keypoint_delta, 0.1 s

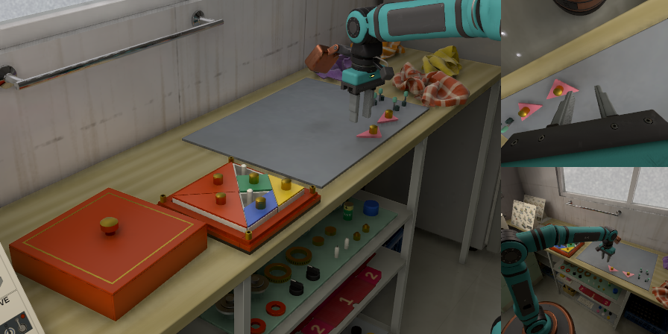R 275 618 1482, 0 100 -1, -76 -1 -65, 38. Base. Camera 1507, 0 46 89, 100 -1 0

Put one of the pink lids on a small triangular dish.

R539516539501500502501501502 B500500500
